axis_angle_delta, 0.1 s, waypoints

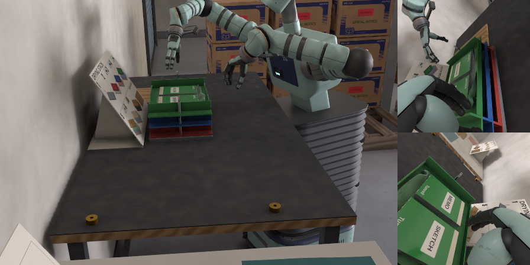R 561 -141 1025, 7 -2 -100, 59 80 3, 81, tips 13 -15 101, 18 93 102, 3 96 101. L 470 203 1021, 17 -6 -98, -25 96 -10, 28, tips 13 -19 104, 18 -59 105, 3 -59 105. Base. Camera 1120 1454 1444, -35 -85 -39, -92 39 -3

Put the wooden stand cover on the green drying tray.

right position: -0.5 -5.9 0.2; rotation: 0.07 0.09 -0.99 14.8; thumb: 0.0 0.4 0.2; index: 0.0 -0.2 0.2; middle: 0.0 -0.5 0.4
left position: 0.0 0.0 0.0; rotation: 0.48 0.07 0.87 0.5; thumb: 0.0 -0.1 0.0; index: 0.0 0.0 0.0; middle: 0.0 0.0 0.0
base: 0.1 0.1 0.0
